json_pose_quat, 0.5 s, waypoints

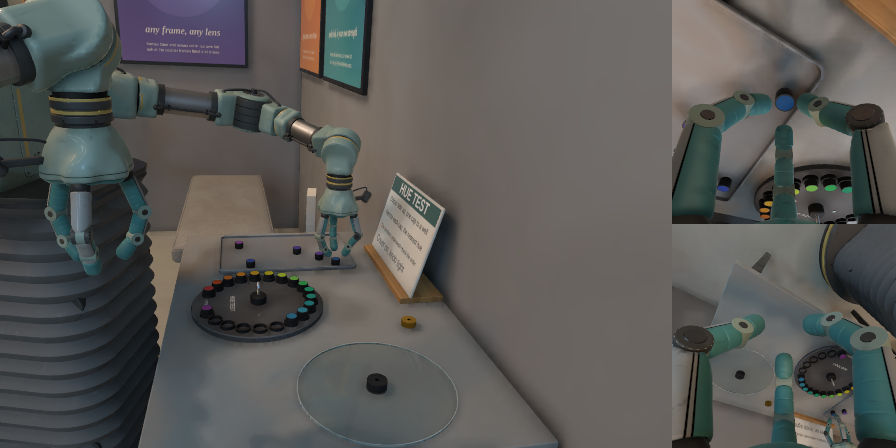R 361 -321 254, 0 0 -100, -30 95 0, 39, tips 0 -28 147, 24 14 147, -24 14 147. L 593 264 45, 0 -1 -100, 97 -24 0, 28, tips 0 22 147, 19 -11 146, -19 -11 147. Base. Camera 676 -838 491, -7 94 -33, 99 9 5
{"right": {"position": [0.361, -0.321, 0.254], "rotation": [0.002, 0.151, -0.989, -0.001], "gripper": 0.039, "thumb": [0.000, -0.028, 0.147], "index": [0.024, 0.014, 0.147], "middle": [-0.024, 0.014, 0.147]}, "left": {"position": [0.593, 0.264, 0.045], "rotation": [0.001, 0.787, 0.617, -0.004], "gripper": 0.028, "thumb": [0.000, 0.022, 0.147], "index": [0.019, -0.011, 0.146], "middle": [-0.019, -0.011, 0.147]}, "base": [0.000, 0.000, 0.000]}

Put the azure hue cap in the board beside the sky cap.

{"right": {"gripper": 0.040}, "left": {"position": [0.594, 0.263, 0.026], "rotation": [0.001, 0.787, 0.617, -0.003], "index": [0.019, -0.010, 0.146], "middle": [-0.019, -0.011, 0.146]}}
